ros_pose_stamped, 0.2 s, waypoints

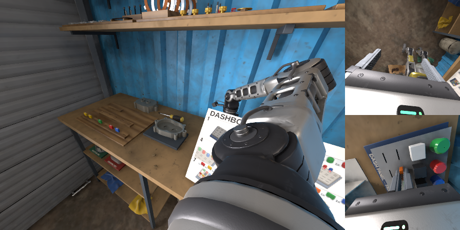R 137 -699 58, 0 0 -100, -2 -100 0, 8. L 339 301 353, 0 0 -100, 0 -100 0, 110. Base. Head -58 32. Camera 87 -75 506, 45 -72 -53, -85 -53 0
right_pose: {position: {x: 0.1369, y: -0.6995, z: 0.0577}, orientation: {x: -1.000, y: 0.008, z: -0.001, w: 0.001}}
right_gripper: {position: 0.0079}
left_pose: {position: {x: 0.3395, y: 0.3011, z: 0.3534}, orientation: {x: 1.000, y: 0.000, z: 0.000, w: 0.001}}
left_gripper: {position: 0.1100}
base: {forward: 0.0000, left: 0.0000, turn_left: 0.000}
head: {pan: -1.013, tilt: 0.559}

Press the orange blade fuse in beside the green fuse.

right_pose: {position: {x: 0.1369, y: -0.6995, z: 0.0587}, orientation: {x: -1.000, y: 0.004, z: 0.001, w: 0.000}}
right_gripper: {position: 0.0179}
left_pose: {position: {x: 0.3396, y: 0.3005, z: 0.3542}, orientation: {x: 1.000, y: 0.000, z: 0.000, w: 0.000}}
base: {forward: -0.0001, left: 0.0000, turn_left: 0.000}
head: {pan: -1.011, tilt: 0.559}
